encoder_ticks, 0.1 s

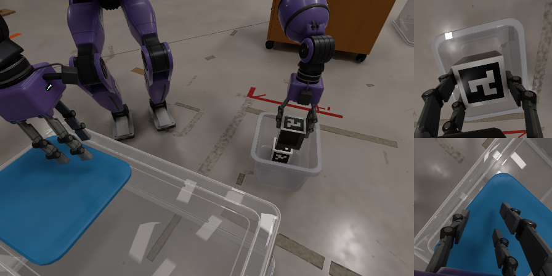R joints 69 66 -37 122 -118 83 -10, 548 -129 428, 5 19 -98, 95 -30 -1, 52. L joints 32 68 -9 86 67 -60 -28, 517 480 260, 8 -7 -99, -59 -81 1, 77. Torso joints 72. Camera 965 32 782, -67 22 -71, 33 94 -2
2838,2794,1625,3438,711,2988,1938,52,2411,2823,1947,3025,2807,1370,1733,77,72

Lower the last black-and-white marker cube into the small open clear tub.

2863,2808,1601,3398,708,3046,1927,52,2410,2821,1945,3028,2799,1376,1737,67,72
